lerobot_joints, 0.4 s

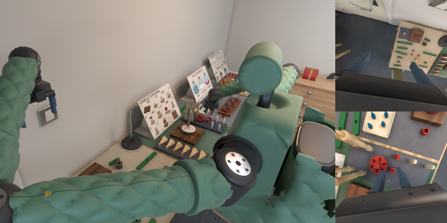R joints 62 98 -94 104 -118 53 -100, 505 -830 113, 17 -29 -94, -86 -51 0, 34. L joints 110 58 -91 102 103 -103 45, 742 362 575, 0 0 -100, 0 -100 0, 110. Torso joints 770. Base. Camera -8 764 1051, 42 -75 -50, -85 -52 6
{"right_j1.pos": 62.1, "right_j2.pos": 97.8, "right_j3.pos": -93.8, "right_j4.pos": 103.9, "right_j5.pos": -117.7, "right_j6.pos": 52.5, "right_j7.pos": -100.0, "right_grip.pos": 31, "left_j1.pos": 109.8, "left_j2.pos": 58.4, "left_j3.pos": -91.1, "left_j4.pos": 102.3, "left_j5.pos": 103.5, "left_j6.pos": -102.9, "left_j7.pos": 45.3, "left_grip.pos": 100, "t1.pos": 770.0, "forward.pos": 0.0, "left.pos": 0.0, "turn_left.pos": 0.0}

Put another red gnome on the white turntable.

{"right_j1.pos": 60.9, "right_j2.pos": 96.5, "right_j3.pos": -94.7, "right_j4.pos": 102.6, "right_j5.pos": -118.7, "right_j6.pos": 50.6, "right_j7.pos": -98.7, "right_grip.pos": 31, "left_j1.pos": 109.8, "left_j2.pos": 58.4, "left_j3.pos": -91.1, "left_j4.pos": 102.3, "left_j5.pos": 103.5, "left_j6.pos": -102.9, "left_j7.pos": 45.3, "left_grip.pos": 100, "t1.pos": 770.0, "forward.pos": 0.0, "left.pos": 0.0, "turn_left.pos": 0.0}
